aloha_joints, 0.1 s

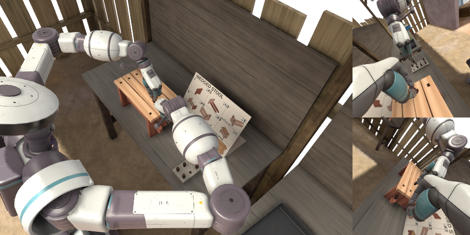R joints 104 44 -94 121 79 -46 -8, 578 27 284, 23 1 -97, 9 100 3, 0, tips 21 44 152, 24 71 154, 9 56 79. L joints 98 61 -86 109 111 -59 -43, 608 181 283, 0 -2 -100, -9 100 -2, 0, tips 22 -44 153, 25 -70 155, 9 -56 79. Torso joints 530. Base. Camera 122 -634 1323, 37 48 -79, 79 -62 0
[1.715, 1.056, -1.501, 1.910, 1.933, -1.034, -0.752, 0.00, 0.022, -0.044, 0.153, 0.025, -0.070, 0.155, 0.009, -0.056, 0.079, 1.819, 0.760, -1.645, 2.109, 1.373, -0.801, -0.140, 0.00, 0.021, 0.044, 0.152, 0.024, 0.071, 0.154, 0.009, 0.056, 0.079, 0.530, 0.000, 0.000, 0.000]

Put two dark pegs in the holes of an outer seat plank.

[1.712, 1.146, -1.490, 1.902, 1.988, -1.078, -0.851, 0.00, 0.025, -0.060, 0.148, 0.027, -0.054, 0.149, 0.009, -0.056, 0.079, 1.826, 0.654, -1.635, 2.089, 1.310, -0.819, -0.032, 0.00, 0.023, 0.058, 0.148, 0.027, 0.057, 0.150, 0.009, 0.055, 0.080, 0.529, 0.000, 0.000, 0.000]
